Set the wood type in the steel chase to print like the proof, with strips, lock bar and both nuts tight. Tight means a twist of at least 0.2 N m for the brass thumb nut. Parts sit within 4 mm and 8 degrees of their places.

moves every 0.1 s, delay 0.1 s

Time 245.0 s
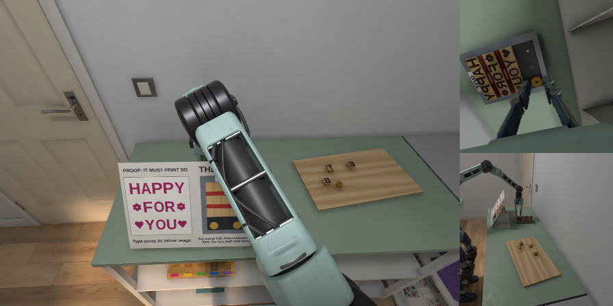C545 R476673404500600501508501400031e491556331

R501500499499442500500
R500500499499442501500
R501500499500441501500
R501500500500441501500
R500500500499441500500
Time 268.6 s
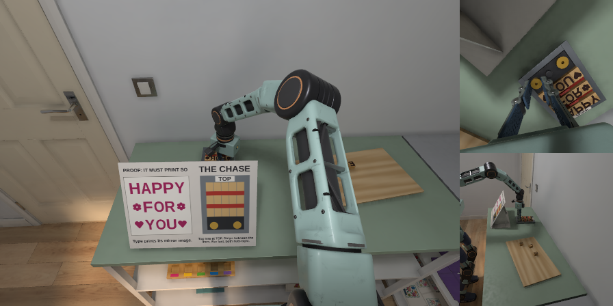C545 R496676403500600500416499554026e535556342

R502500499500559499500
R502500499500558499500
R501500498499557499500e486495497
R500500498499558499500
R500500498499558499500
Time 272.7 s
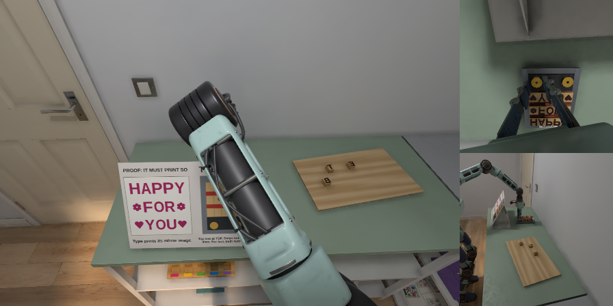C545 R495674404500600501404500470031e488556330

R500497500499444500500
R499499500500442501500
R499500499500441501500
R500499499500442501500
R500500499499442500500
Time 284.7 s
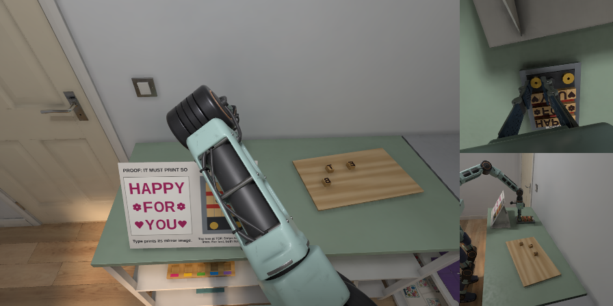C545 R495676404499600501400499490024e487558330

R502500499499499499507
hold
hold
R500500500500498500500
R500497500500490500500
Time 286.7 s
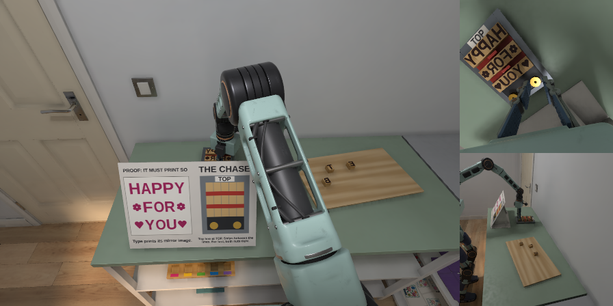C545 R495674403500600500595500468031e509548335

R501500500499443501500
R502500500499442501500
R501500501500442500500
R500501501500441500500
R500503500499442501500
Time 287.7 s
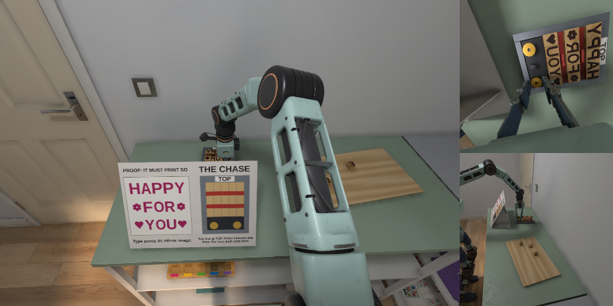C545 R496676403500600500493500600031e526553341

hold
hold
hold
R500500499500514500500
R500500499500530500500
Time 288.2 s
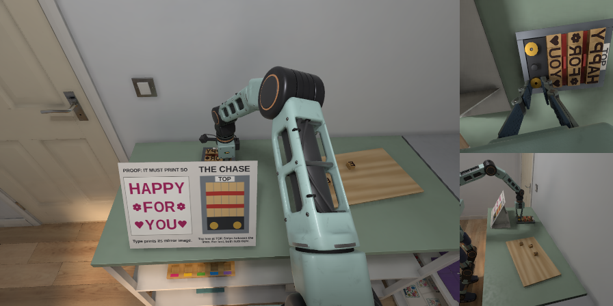C545 R496676403500600500491500600024e526553341

R500500498500542500500
R500500498500547500500
R500500499500551499500
R500500499500552499500
R500500499500551499500
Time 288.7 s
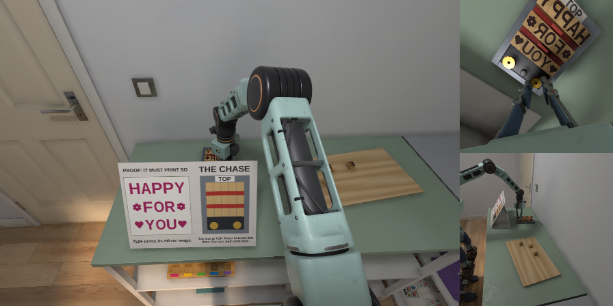C545 R496676403500600500568500573024e520551339

R500500499500551499500
R500500500500552499500
R500500500500552499500
R500500500500552499500
R500500500500552498500
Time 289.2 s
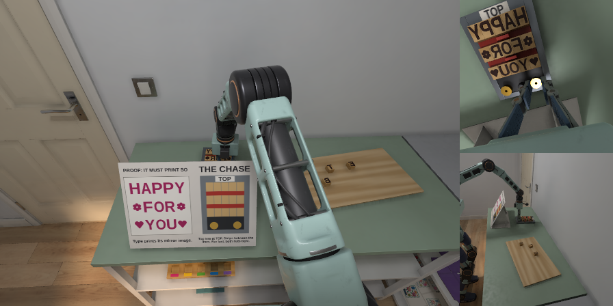C545 R495677403499600500599501486024e512550337

R501500501500552498500
R501500501500550499500
R501500501500544499500
R502500501500537499500
R502500501500528499500
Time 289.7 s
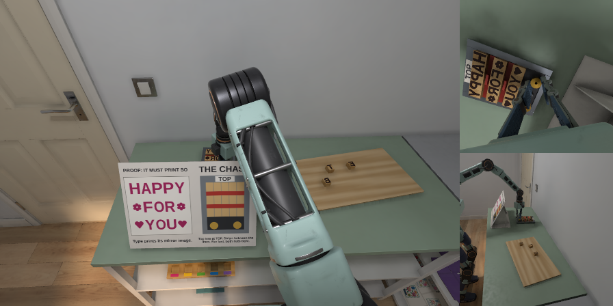C545 R495677403499600500551501414024e503551335

R502500500500522498500
R502500500500519498500
R502500500500518499500
R502500500500518499500
R502500500500518499500
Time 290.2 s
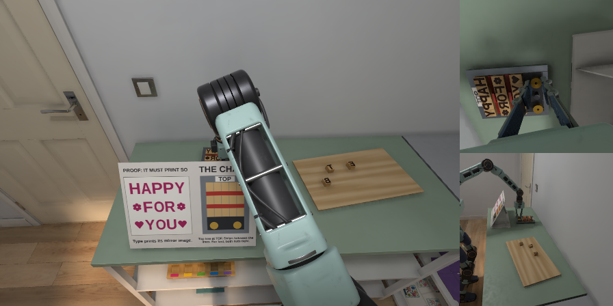C545 R495677403499600500513500401024e499552334

R503500500500519499500
R503500500500518499500
R503500500500518499500
R503500500500518499500
R503500500500514499500
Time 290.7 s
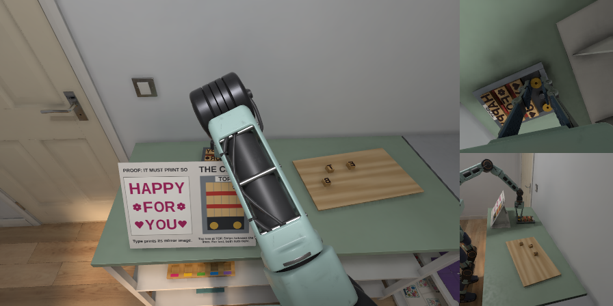C545 R495677403499600500479500402024e497554333

R502500500500509499500
R500500500500497500500
hold
hold
hold
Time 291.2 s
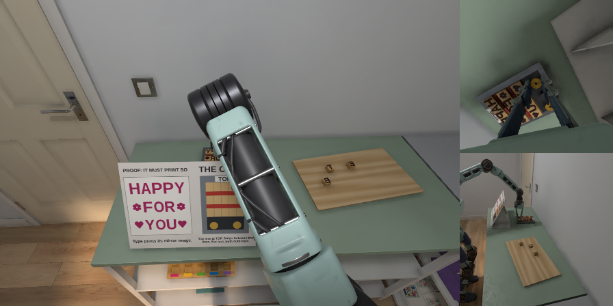C545 R495677403499600500473500404024e496554333

hold
R501500500500508500500
R502500500500516499500
R502500500500514499500
hold
hold
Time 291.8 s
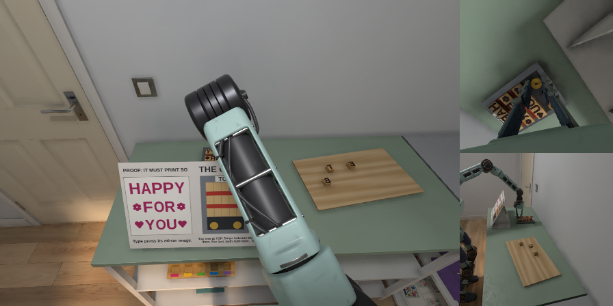C545 R495677403500600500460500408025e495554332

R501500500500501500515
R501500500500501500506
hold
hold
hold
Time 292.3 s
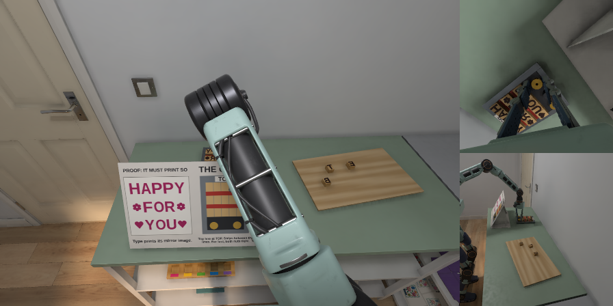C545 R495677403500600500458500409031e494554332

hold
R500486500
R501472500500500500539
R504462498
R509461495
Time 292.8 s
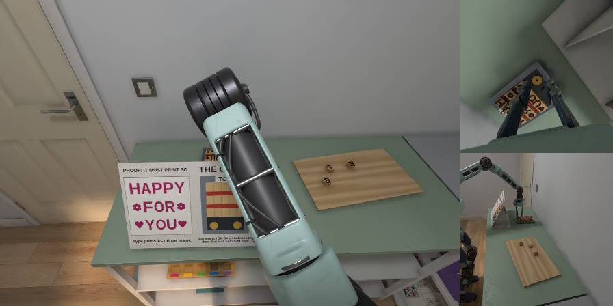C545 R496669403500600501458501409037e495551331

R517462492
R524466488499500500500
R530470486
R531474485
R528479486
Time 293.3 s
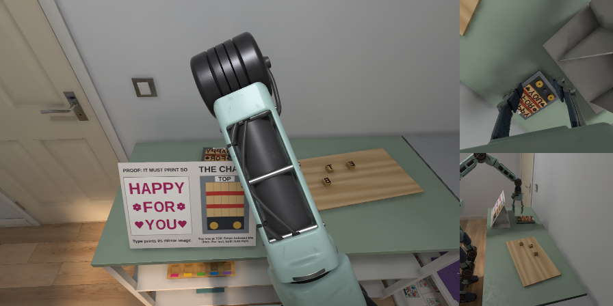C545 R507650398499600501458500409070e500535323

R524483489
R513491494
R504497498
hold
hold
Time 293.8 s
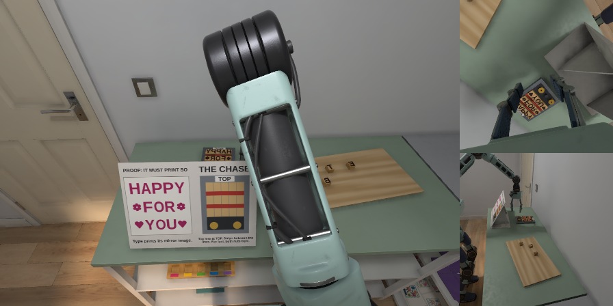C545 R516644394500600500458500409070e505528319

hold
hold
hold
hold
hold
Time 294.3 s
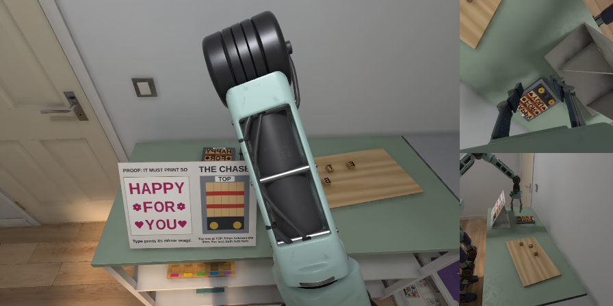C545 R515644394500600500458500409070e505529319

hold
hold
hold
hold
hold
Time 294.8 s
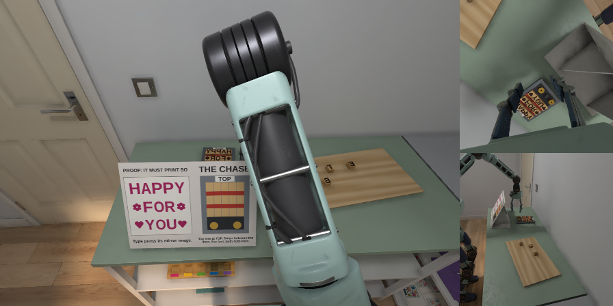C545 R515644394500600500458500409070e505529319

done
